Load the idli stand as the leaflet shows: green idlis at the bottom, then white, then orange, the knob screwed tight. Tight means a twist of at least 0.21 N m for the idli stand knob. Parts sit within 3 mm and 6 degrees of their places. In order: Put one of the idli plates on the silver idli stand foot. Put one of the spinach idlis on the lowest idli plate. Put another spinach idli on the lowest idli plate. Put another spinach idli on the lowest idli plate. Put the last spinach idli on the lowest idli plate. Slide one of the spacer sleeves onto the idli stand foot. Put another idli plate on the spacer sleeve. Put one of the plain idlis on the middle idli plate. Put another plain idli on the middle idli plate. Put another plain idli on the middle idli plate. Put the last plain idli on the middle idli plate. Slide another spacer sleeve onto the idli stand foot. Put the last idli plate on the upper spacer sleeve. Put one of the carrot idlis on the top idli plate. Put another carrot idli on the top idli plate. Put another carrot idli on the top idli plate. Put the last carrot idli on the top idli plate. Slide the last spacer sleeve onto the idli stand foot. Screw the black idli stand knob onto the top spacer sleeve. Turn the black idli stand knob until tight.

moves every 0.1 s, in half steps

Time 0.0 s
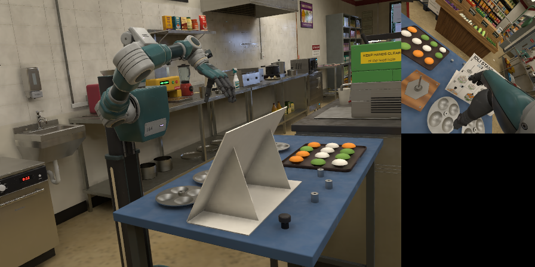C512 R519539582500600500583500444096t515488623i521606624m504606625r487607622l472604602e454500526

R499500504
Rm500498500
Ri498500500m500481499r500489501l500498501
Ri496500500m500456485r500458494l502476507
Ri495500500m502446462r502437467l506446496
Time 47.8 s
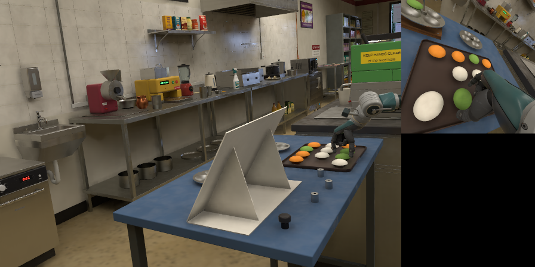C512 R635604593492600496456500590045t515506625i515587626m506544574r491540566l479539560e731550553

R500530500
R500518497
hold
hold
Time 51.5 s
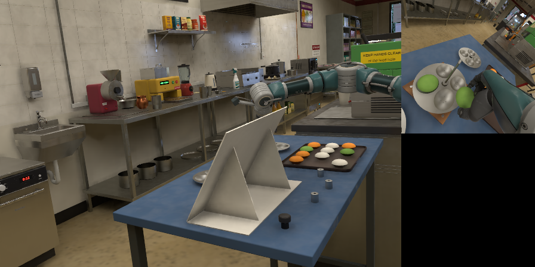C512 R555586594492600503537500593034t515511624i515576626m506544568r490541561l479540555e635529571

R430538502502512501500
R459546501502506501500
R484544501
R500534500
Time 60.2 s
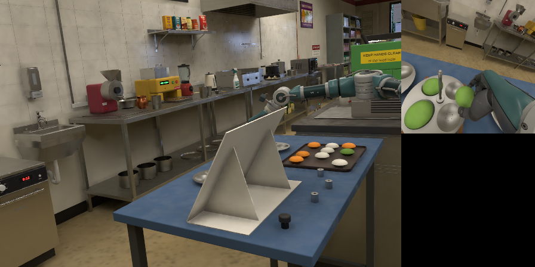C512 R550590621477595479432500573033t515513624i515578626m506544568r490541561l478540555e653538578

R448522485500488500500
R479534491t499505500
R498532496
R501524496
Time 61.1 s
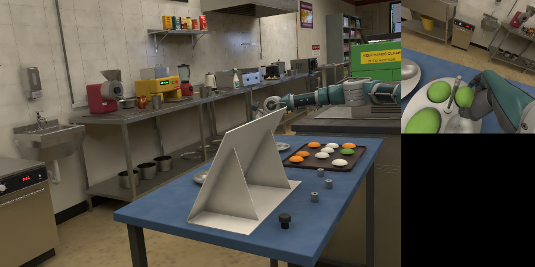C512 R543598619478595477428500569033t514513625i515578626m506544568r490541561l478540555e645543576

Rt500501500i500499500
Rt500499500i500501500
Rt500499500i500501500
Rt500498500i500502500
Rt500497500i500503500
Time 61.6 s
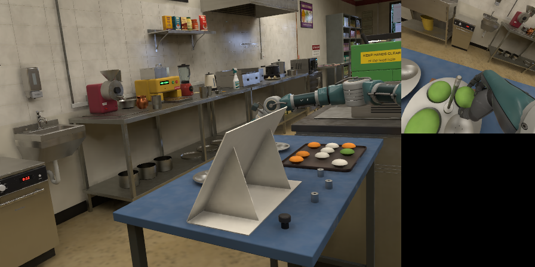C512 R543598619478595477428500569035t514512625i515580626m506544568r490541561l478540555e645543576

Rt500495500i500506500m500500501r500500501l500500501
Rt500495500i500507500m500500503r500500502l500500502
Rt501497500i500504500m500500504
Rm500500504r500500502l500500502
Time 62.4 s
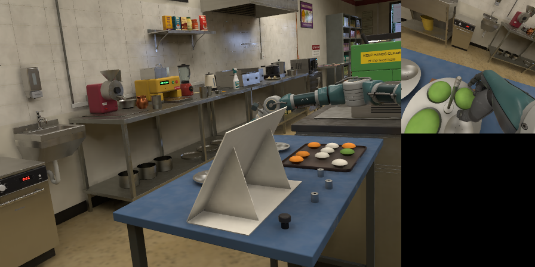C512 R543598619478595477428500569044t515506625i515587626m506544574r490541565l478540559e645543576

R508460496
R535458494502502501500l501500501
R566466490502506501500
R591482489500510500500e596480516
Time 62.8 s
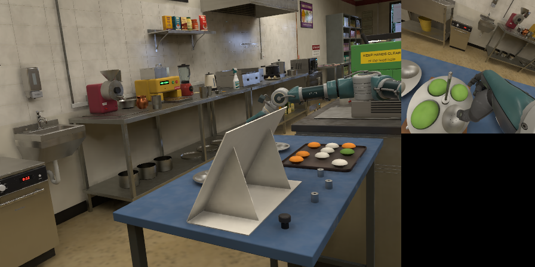C512 R552590619477595479430499572044t515506625i515587626m506544574r490541566l479539560e655538578

R601496487498512499500e601482510
R604506486498514499500e603496504
R604510486500516500500e600504498
R604512486501518498500
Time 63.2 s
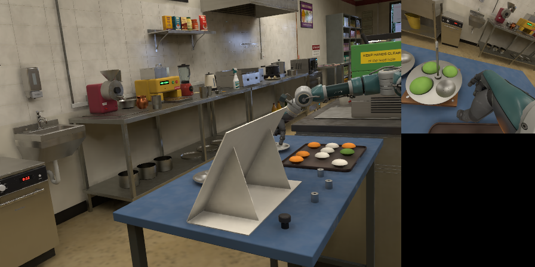C512 R575592617475595482439499579044t515506625i515587626m506544574r490541566l479539560e678536579

R604510486498518499500
R604510486498520499500
R604510486498520499500
R604510486500520500500
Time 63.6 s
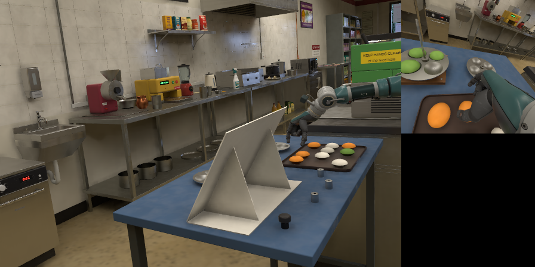C512 R598594614472595486452499588044t515506625i515587626m506544574r490541566l479539560e700540574

R604510486500518500500
R604510486498518499500
R603510488500518497500
R601510487501516498500e577526443
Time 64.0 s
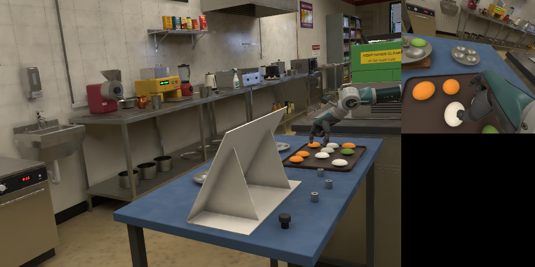C512 R620596612471595490465499594044t515506625i515587626m506544574r490541566l479539560e719544564

R601510487500514500500
R600510488498512499500
R595510487498508499500
R576506490500504500500
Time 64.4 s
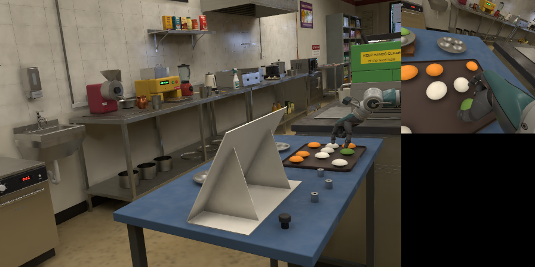C512 R641598610470595492472499596044t515506625i515587626m506544574r490541566l479539560e734549550

R556504493e533514457
R528502496
R507502498
hold
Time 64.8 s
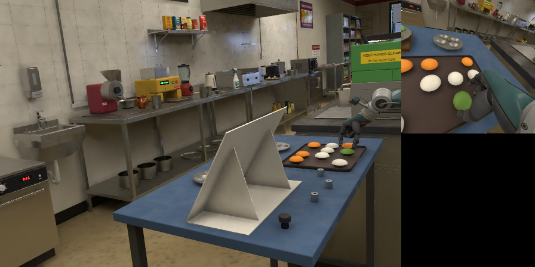C512 R647599610470595492472499596044t515506625i515587626m506544574r490541566l479539560e738551544

hold
R500498497
hold
R500508497
R500528497
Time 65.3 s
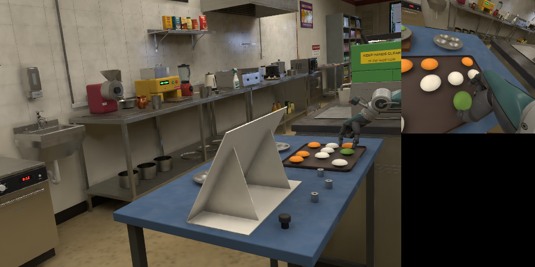C512 R647600609470595492472499596044t515506625i515587626m506544574r490541566l479539560e738551544

R501538498
R500534500
R498522499
R500510497
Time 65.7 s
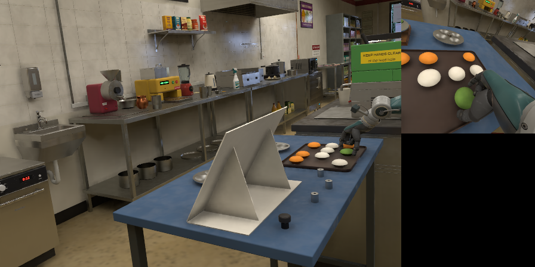C512 R647606610470595492472499596044t515506625i515587626m506544574r490541566l479539560e738550545

R500502497
hold
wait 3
R497498498
hold
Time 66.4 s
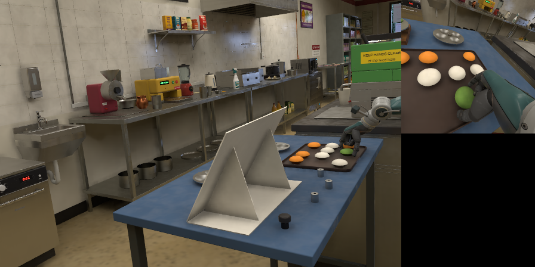C512 R647607610470595492472499596044t515506625i515587626m506544574r490541566l479539560e738550545

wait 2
Rt500504500i500496500
Rt500510500i500491500
Rt500510500i500490500
Rt500510500i500490500
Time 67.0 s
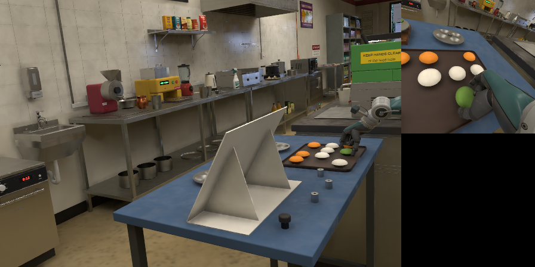C512 R647607610470595492472499596035t515513625i515581626m506544574r490541566l479539560e738550545

Rt500499500i500498500
Rt501501499i501497499m500500498r500500498l500500498
R498494499t500502499m500500497r500500497
R498480499t500506499i501495499m500500497l500500497
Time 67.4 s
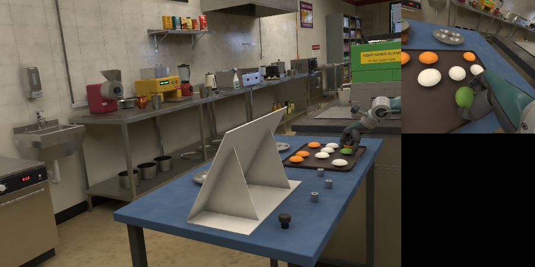C512 R647607610470595492472499596034t515512624i515578625m506544573r490541565l479540559e738550545

R500468497i500496500m500500497r499500497e504504495
R501460496t500505500l500500498e505504494
R500466497m500500498e502502497
R498484499i500495500r500501499e500502500
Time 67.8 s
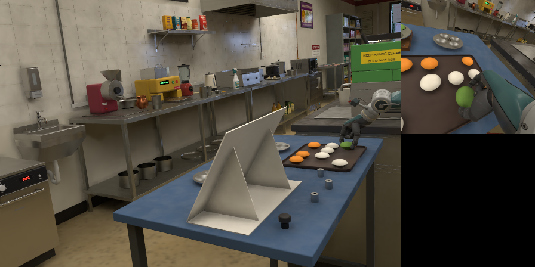C512 R647600609470595492472499596033t515513624i515579625m506544569r490541562l478540556e738550544

R498496499
hold
hold
R480496497
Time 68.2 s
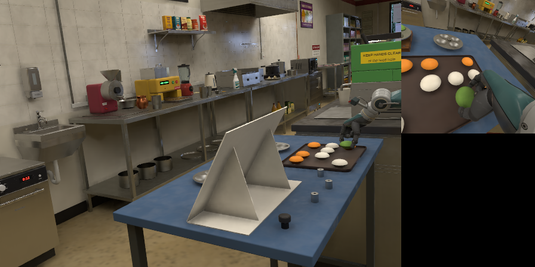C512 R646599610470595492472499596033t515513624i515578626m506544568r490541561l478540555e738551544

R454492497
R426490498
R408488498
R397486496
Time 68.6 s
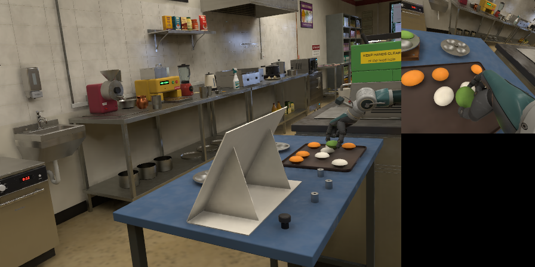C512 R629597610470595492472500596033t515513624i515578626m506544568r490541561l478540555e730548555

R392486496
R391486494
R389484493
R391484494
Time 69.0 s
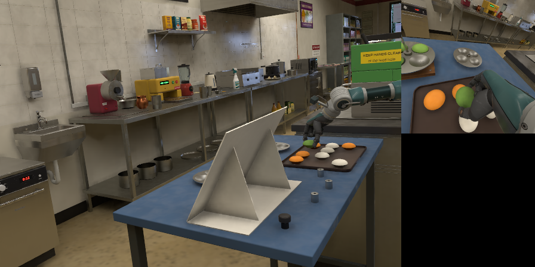C512 R605594609470595492472500596033t515513624i515578626m506544568r490541561l478540555e711542569

R391484494e400474542
R392482496e396474536
R392480496e395474528
R392486496
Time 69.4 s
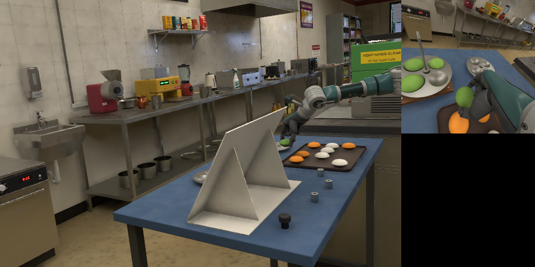C512 R581591609471595491472500596033t515513624i515578626m506544568r490541561l478540555e688537577

R393486498
R396492498
R404502500
R436520498
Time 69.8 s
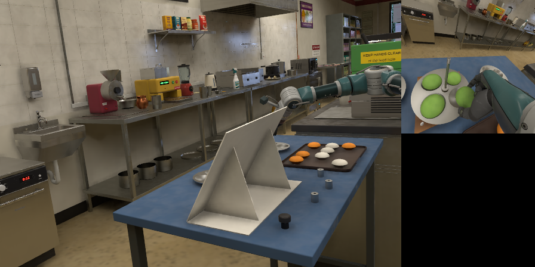C512 R559591609471595491472500596033t515513624i515578626m506544568r490541561l478540555e666534579

R468534498
R491534498
R500526497
hold
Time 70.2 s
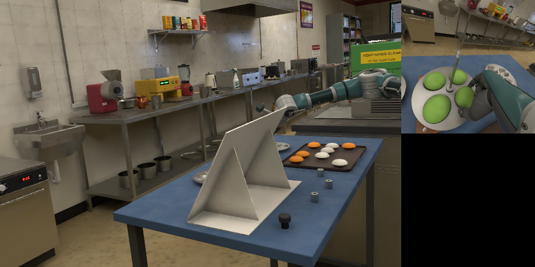C512 R557598609470595491472500596033t515513624i515578626m506544568r490541561l478540555e661537579

R502502497
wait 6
Rt500502500i500498500
Rt500501500i500499500
R502498497t500499500i500501500
Rt500498500i500502500
Rt500497500i500502500
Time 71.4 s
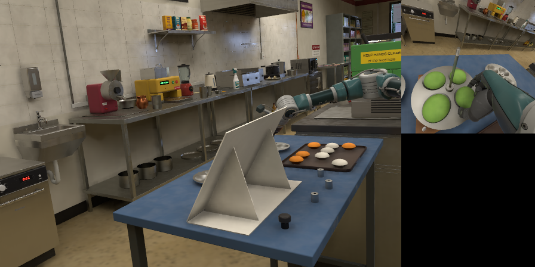C512 R557598609470595492472500596035t515512624i514580626m506544568r490541561l478540555e661537579

Rt500497500i500503500
Rt500494500i500507500m500500502r500500502l500500502
Rt500496500m500500504r500499503
Rm500500504r500499503
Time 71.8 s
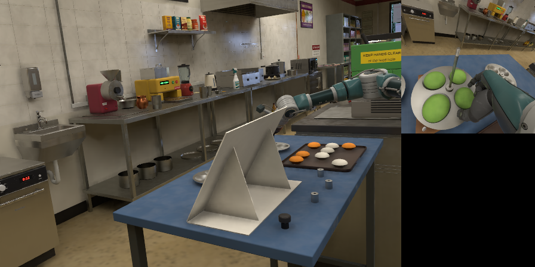C512 R557598609470595492472500596044t515507624i514586626m506544570r490541563l478540557e661537579

Rm500500503r500500502l500500502
Rm500500502r500500502
R500496497
R500486497m500500501l501500501
